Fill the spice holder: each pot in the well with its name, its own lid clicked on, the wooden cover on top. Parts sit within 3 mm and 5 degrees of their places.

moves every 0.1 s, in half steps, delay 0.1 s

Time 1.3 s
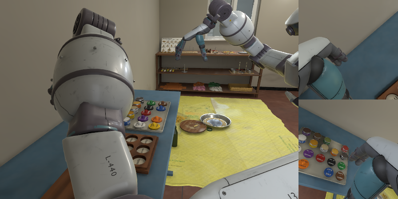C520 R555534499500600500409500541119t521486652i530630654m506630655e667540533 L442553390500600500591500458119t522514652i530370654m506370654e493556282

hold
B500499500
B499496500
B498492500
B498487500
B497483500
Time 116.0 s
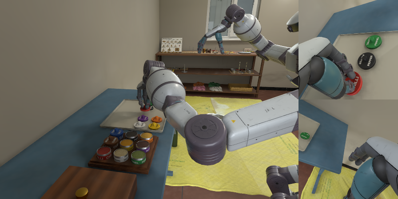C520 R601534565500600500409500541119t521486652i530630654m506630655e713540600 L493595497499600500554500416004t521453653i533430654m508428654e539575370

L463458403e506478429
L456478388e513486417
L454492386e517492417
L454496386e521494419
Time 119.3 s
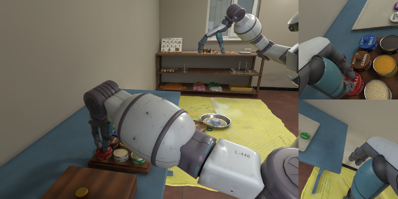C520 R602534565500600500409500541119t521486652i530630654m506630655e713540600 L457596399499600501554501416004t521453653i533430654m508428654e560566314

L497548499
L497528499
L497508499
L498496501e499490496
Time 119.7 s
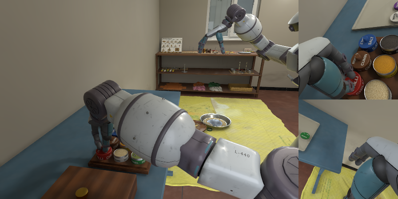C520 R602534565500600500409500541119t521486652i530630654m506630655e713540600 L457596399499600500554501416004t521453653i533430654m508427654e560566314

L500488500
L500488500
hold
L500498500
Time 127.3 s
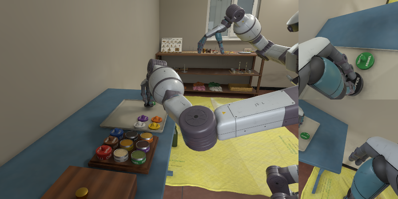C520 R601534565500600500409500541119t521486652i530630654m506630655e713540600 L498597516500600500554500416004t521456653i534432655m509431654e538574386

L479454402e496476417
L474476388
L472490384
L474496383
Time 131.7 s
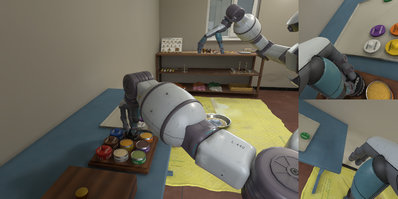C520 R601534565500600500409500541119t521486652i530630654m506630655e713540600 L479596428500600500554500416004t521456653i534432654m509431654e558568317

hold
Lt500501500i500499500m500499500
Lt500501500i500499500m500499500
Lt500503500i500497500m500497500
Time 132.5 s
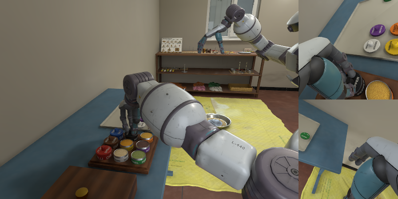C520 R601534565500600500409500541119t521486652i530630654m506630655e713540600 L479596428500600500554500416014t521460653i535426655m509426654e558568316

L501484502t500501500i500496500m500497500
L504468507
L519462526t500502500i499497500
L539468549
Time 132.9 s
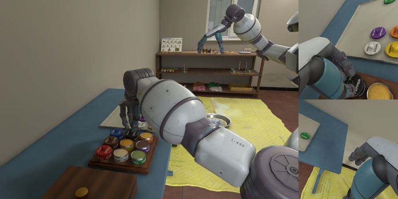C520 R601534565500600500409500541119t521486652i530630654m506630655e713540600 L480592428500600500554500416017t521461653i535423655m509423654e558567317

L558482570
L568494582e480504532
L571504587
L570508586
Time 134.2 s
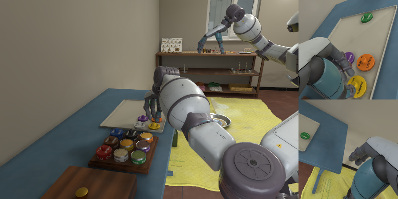C520 R601534565500600500409500541119t521486652i530630654m506630655e713540600 L505598459500600500554500416018t521461653i534422655m509422654e551574331

L500528500e504504495
L500536500
L497532499
L500520500
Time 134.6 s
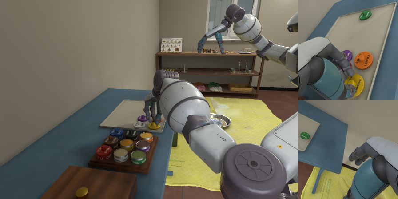C520 R601534565500600500409500541119t521486652i530630654m506630655e713540600 L505602459500600500554500416018t521461653i534422655m509422654e552575330

L500508500
hold
Lt501499500i500502500m500502500
Lt501496500i500505500m500505500
Li500505500
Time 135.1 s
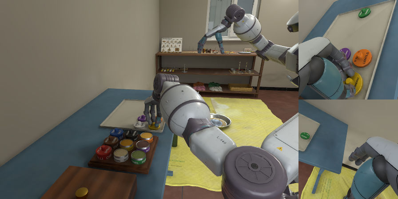C520 R601534565500600500409500541119t521486652i530630654m506630655e713540600 L505605459500600500554500416018t521461653i534423655m509423654e552576330

Li500506500m500505500
Lt500497501i500506500m500505500
Li500506500m500505500
Lt500501500i500502500m500502500
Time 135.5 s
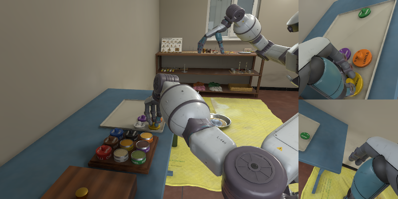C520 R601534565500600500409500541119t521486652i530630654m506630655e713540600 L505605459500600500554500416009t522458653i534429655m509429655e552576330

Lt500495498i499503499m500502499
Lt501489496i499504498m500504497
Lt501484495i499506497m499506497
hold
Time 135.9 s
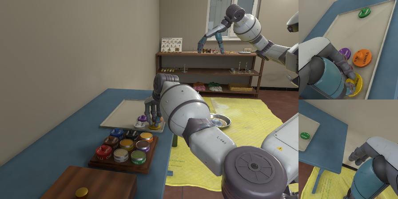C520 R601534565500600500409500541119t521486652i530630654m506630655e713540600 L505605459500600500554500416006t522457653i534431655m509430654e552576330

Li498507497m499506497
Li498507498
Lm500506497
hold
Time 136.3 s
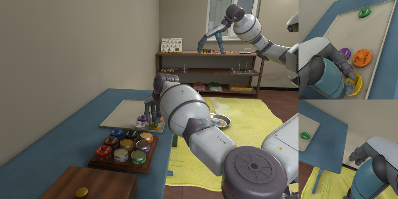C520 R601534565500600500409500541119t521486652i530630654m506630655e713540600 L505605459500600500554500416004t521455653i534431655m508431654e552576330

L500496500
L500480500
L498460497
L487436480
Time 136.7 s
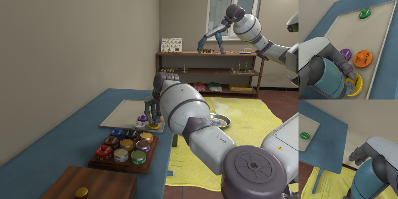C520 R601534565500600500409500541119t521486652i530630654m506630655e713540600 L505603459500600500554500416004t521455653i534432655m509431654e552576330

L474424460
L459432434
L449454414e517462453
L438476402499498498500
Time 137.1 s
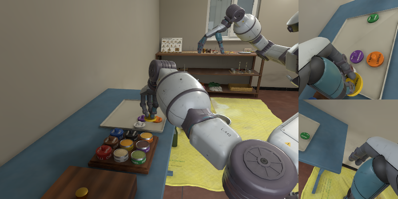C520 R601534565500600500409500541119t521486652i530630654m506630655e713540600 L499589449499600500554500416004t521455653i534432655m509431654e552570327

L437488400
L437498400
L438502402
L442502407e526484459
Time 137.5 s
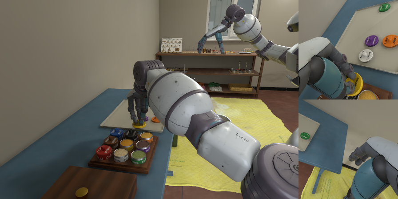C520 R601534565500600500409500541119t521486652i530630654m506630655e713540600 L486587429500600500555500416004t521455653i534432655m509431654e558565316

L447506415e521484467
L460508435
L474512457
L487510480
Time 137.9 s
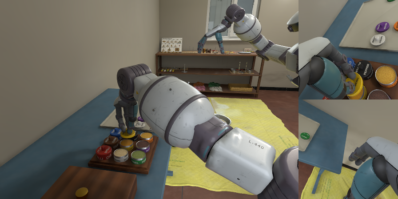C520 R601534565500600500409500541119t521486652i530630654m506630655e713540600 L477588413500600500555500416004t521455653i534432655m509431654e562562310

hold
hold
hold
hold
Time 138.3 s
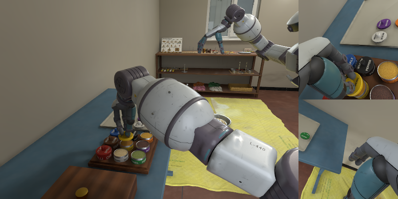C520 R601534565500600500409500541119t521486652i530630654m506630655e713540600 L476589412500600500555500416004t521455653i534432655m509431654e563563309

L500520500
L501538502
L503546501
L500536500
L499530498
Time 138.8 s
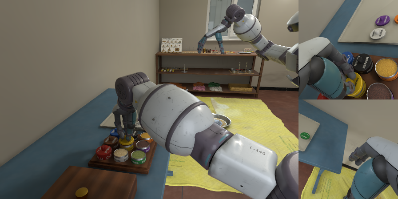C520 R601534565500600500409500541119t521486652i530630654m506630655e713540600 L476595412500600500555500416004t521455653i534432655m509431654e564564308

L500530500
L500540500
L500546500
L500548500
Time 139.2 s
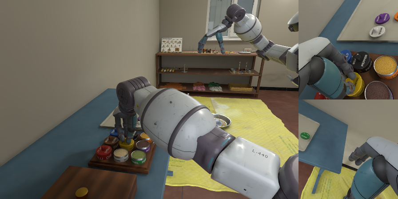C520 R602534565500600500409500541119t521486652i530630654m506630655e713540600 L476597412499600501555501416003t521455653i533432655m508431654e564565308

L499544498
L499526498
L500506500
L500494500
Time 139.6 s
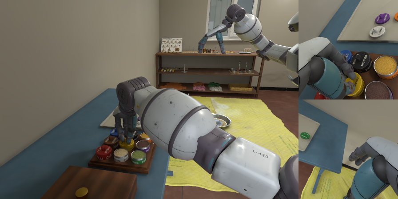C520 R602534565500600500409500541119t521486652i530630654m506630655e713540600 L476596412499600501555501416003t521455652i533432655m508431654e564566308

L500486500
L500484500
hold
hold
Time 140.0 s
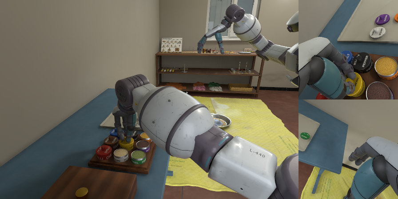C520 R601534565500600500409500541119t521486652i530630654m506630655e713540600 L476595412500600500555500416004t521455652i534432655m509431654e564565308

hold
L500508500
L500514500t501491497i499505498m500505498e502496496
L502514499t500497499i500502499m500502499
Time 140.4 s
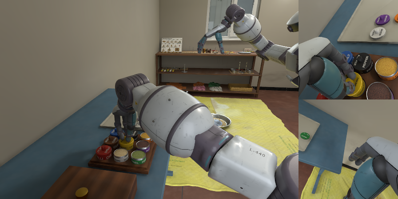C520 R601534565500600500409500541119t521486652i530630654m506630655e713540600 L476595412500600500555500416004t521455652i534432655m509431654e564565308

Lt500501500i500499500m500499500
hold
Lt500501500i500499500m500499500
Lt500501500i500499500m500499500
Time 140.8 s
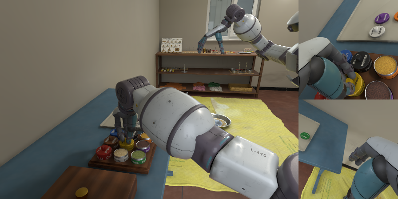C520 R601534565500600500409500541119t521486652i530630654m506630655e713540600 L476596412500600500555500416006t521457653i534431655m509430654e564564308

Lt500503500i500497500m500497500
Li499496500m500496500
Li499496500m500496500
Lt501500500
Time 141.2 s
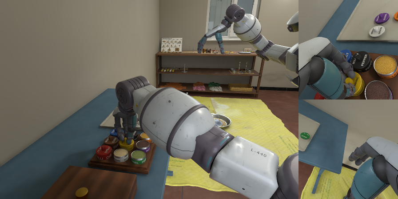C520 R601534565500600500409500541119t521486652i530630654m506630655e713540600 L476596411500600500555500416012t521460653i533428654m508427654e564564308

L498498501t501500500i500496500m500498500
L499482503t500502500i500493500m500497500
L500466507i500495500
L506458532i500498500
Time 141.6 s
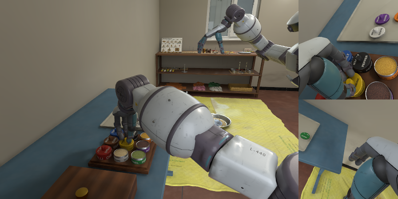C520 R601534565500600500409500541119t521486652i530630654m506630655e713540600 L476594412500600500555500416017t521460653i533422654m508423654e564564308

L512462559
L520478590i501501500
L523490605
L524500613e458512568
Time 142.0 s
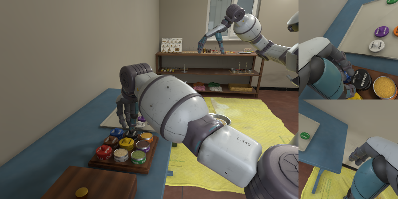C520 R601534565500600500409500541119t521486652i530630654m506630655e713540600 L479588425500600500555500416019t521462653i534422654m508422654e559565315

L523500612e459510570
L524504611e463512572
L524512611e467518574
L522524600e474520567
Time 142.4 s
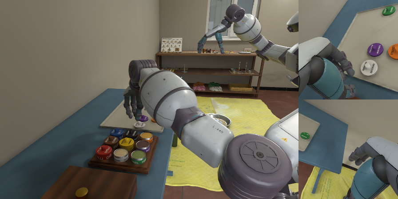C520 R601534565500600500409500541119t521486652i530630654m506630655e712540600 L483588445500600500555499416019t521462653i534422654m508422654e551567329

L518538582
L511540553
L506538524
L502524506
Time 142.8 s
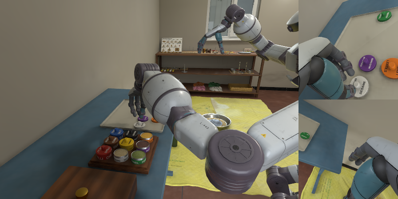C520 R601534565500600500409500541119t521486652i530630654m506630655e713540600 L486595463500600499555499416019t521462653i534422654m508422654e546572341

hold
hold
hold
L500514500
L500528500
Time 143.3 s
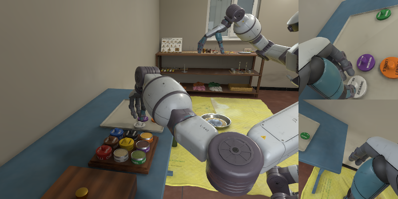C520 R601534565500600500409500541119t521486652i530630654m506630655e713540600 L486597463500600500555500416019t521462653i534422654m508422654e547573341

L500536500
L500532500
L500520500
hold
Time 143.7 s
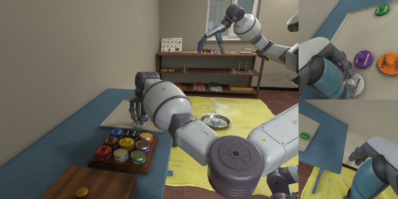C520 R601534565500600500409500541119t521486652i530630654m506630655e713540600 L486604463500600500555500416019t521462653i534422654m508422654e548576341

L500500500
Li500501500
Lt500497500i500504500m501504500
Li500505500
Li500505500
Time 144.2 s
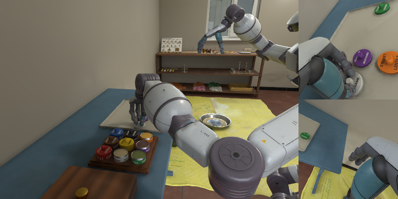C520 R601534565500600500409500541119t521486652i530630654m506630655e713540600 L486605463500600500555500416016t521460653i534424655m509424654e548576341

Lt500497500i500505500m500504500
Lt500498501i500505500m500504501
Lt500497501i500505500m500504501
Lt500502500i499505500m500502500
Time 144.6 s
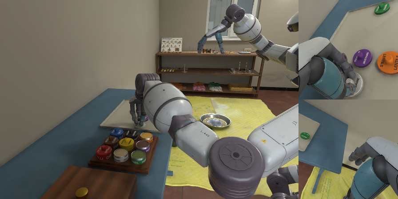C520 R601534565500600500409500541119t521486652i530630654m506630655e713540600 L486604463500600500555500416008t521458653i534430655m509428655e548576341

Lt500497499i499501499
Lt501492498i499503499m499504498
Lt502485496i499504498m499505497
Lt501489497i499504499m499504498
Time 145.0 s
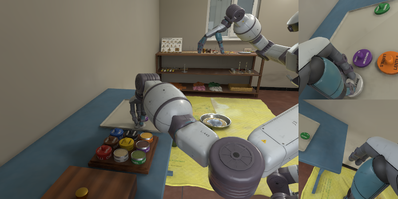C520 R601534565500600500409500541119t521486652i530630654m506630655e713540600 L486604463500600500555500416006t521457653i534431655m509430655e548576341

Lt501490497i499505498m500505498
hold
Li499506498m500506498
Lt501490497
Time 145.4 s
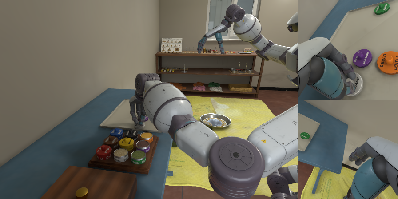C520 R601534565500600500409500541119t521486652i530630654m506630655e713540600 L486604463500600500555500416005t522456653i534432655m509430654e548576341

hold
L500496500t500489497
L500480500
L499458496t501488496
L495434477e495466484
L489422450m499506497
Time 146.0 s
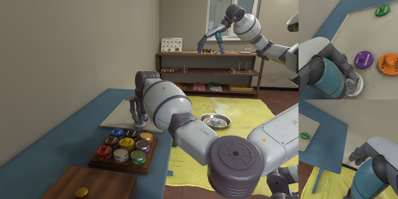C520 R601534565500600500409500541119t521486652i530630654m506630655e713540600 L486601463500600500555500416004t521456653i534432655m509430655e547575341

L481434419t501487496i498506498m499507497
L478456400
L476478387i498507497
L476490382e540480422
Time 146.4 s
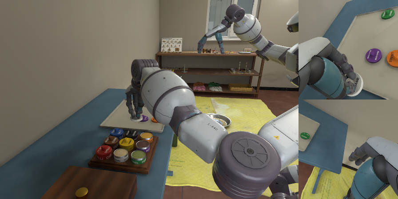C520 R601534565500600500409500541119t521486652i530630654m506630655e713540600 L483588449500600500555500416004t521456653i534432655m508431654e549568331

L473498382500502500500e541478423
L474498383
L474502383
L474500383
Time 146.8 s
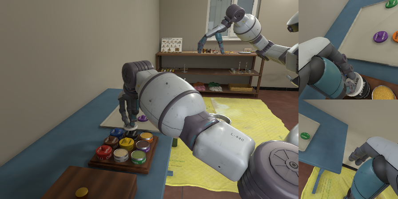C520 R601534565500600500409500541119t521486652i530630654m506630655e713540600 L478587425499600500554500416004t521456653i533432654m508431654e558564316

L476504389
L478504400
L484508424e528482465
L488510448
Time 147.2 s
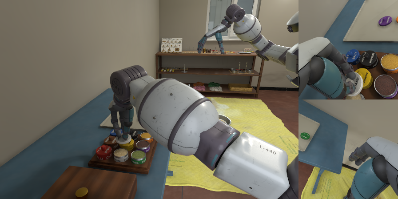C520 R601534565500600500409500541119t521486652i530630654m506630655e713540600 L474587402500600501554501416004t521456653i533432654m508431654e566561305

L495508477
hold
hold
L500500500
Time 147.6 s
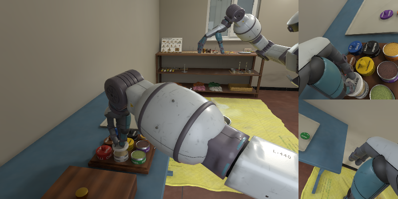C520 R601534565500600500409500541119t521486652i530630654m506630655e713540600 L472589395500600500554500416004t521456653i533432654m508431654e569560302

L500502500t500487496
L500512500
L498524501
L498532501
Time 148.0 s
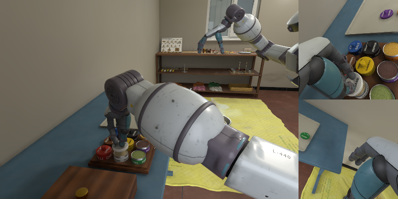C520 R601534565500600500409500541119t521486652i530630654m506630655e713540600 L472589395500600500554500416004t521456653i533432654m508431654e569560302

L498532501
L500528500
L500524500
L502524499
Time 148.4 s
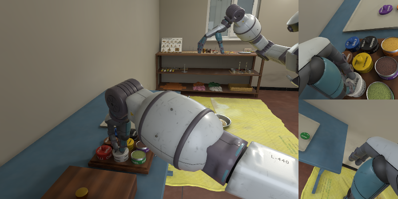C520 R601534565500600500409500541119t521486652i530630654m506630655e713540600 L472595396500600500554500416004t521456653i533432654m508431654e569561301

L502532499
L500540500
L498546501t502487496i499506498
L497548499
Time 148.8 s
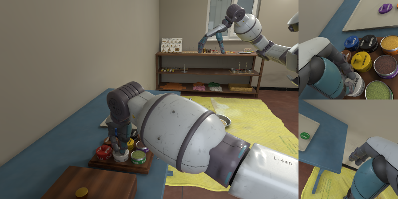C520 R602534565500600500409500541119t521486652i530630654m506630655e713540600 L472597395499600501554501416003t520455652i533432654m508431654e570562301

L497544499
L497526499
L498506501
L498494501
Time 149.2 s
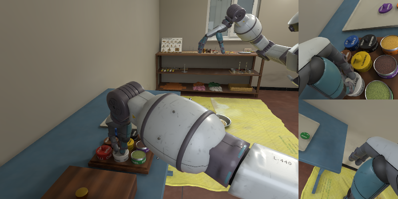C520 R602534565500600500409500541119t521486652i530630654m506630655e713540600 L472597395499600500554501416003t521455652i534432654m508431654e570562301

L500486500
L500486500
hold
hold
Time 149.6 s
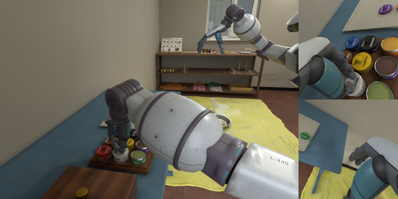C520 R601534565500600500409500541119t521486652i530630654m506630655e713540600 L472595396500600500554500416003t521455652i534432654m508431654e569562302

hold
L500508500
L500512500t501490497i499505498m500505497
L500512500t500497499i500502499m500502499
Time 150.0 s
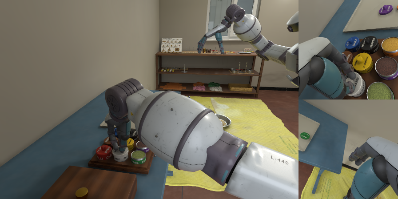C520 R601534565500600500409500541119t521486652i530630654m506630655e713540600 L472595396500600500554500416003t521455652i534432654m508431654e569562302

L500504500t500501500i500499500m500499500
hold
Lt500501500i499499500m500499500
Lt500501500i500499500m500499500
Lt500503500i500497500m500497500
Lt500503500i500496500m500496500
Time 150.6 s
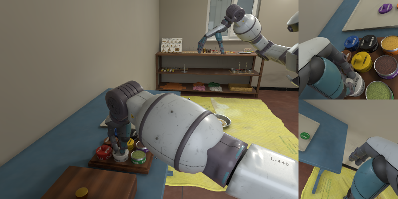C520 R601534565500600500409500541119t521486652i530630654m506630655e713540600 L472596396500600500554500416007t521457653i534430654m508429654e570562302

Lt500502500m500496500
Lt500499500
L500498500t500501500i500498500
L501482502t500502500i500496500m500498500
